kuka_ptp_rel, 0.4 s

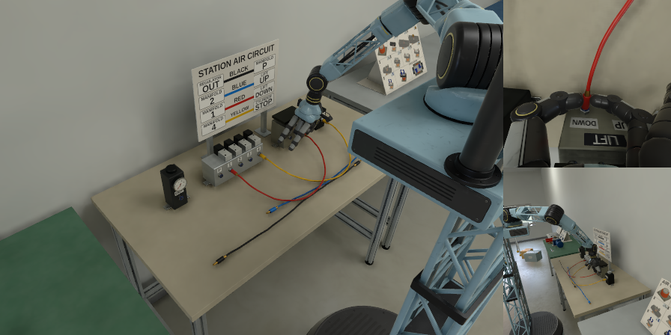R joints 52 89 41 85 -85 34 -65, 716 -255 47, 13 4 -99, -11 99 3, 9, tips 0 -18 158, 30 127 155, 0 14 160, -30 126 155. Torso joints 904. Base. Camera -213 828 1008, 59 -50 -63, -65 -76 0

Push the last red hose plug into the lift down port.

PTP_REL {A1 1.02, A2 -2.88, A3 0.16, A4 4.53, A5 -1.38, A6 0.03, A7 3.04}
GRIP(19.7)
SET_thumb({thumb_x 0.0, thumb_y -6.1, thumb_z 0.1})
SET_index({index_x 0.0, index_y -1.3, index_z 1.2})
SET_middle({middle_x 0.0, middle_y 6.9, middle_z 0.2})
SET_ring({ring_x 0.0, ring_y -1.1, ring_z 0.7})
